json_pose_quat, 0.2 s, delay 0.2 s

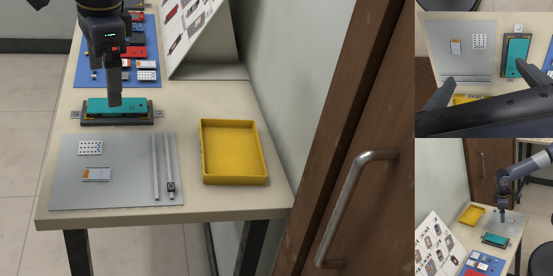R 490 -121 137, -1 -1 -100, 56 83 -1, 110. Base. Camera 29 -555 531, 69 35 -63, 51 -86 8
{"arm": {"position": [0.490, -0.121, 0.137], "rotation": [0.002, -0.295, -0.956, 0.003], "gripper": 0.110}, "base": [0.000, 0.000, 0.000]}

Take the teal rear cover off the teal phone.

{"arm": {"position": [0.546, -0.058, 0.092], "rotation": [0.000, -0.400, -0.917, 0.000]}}
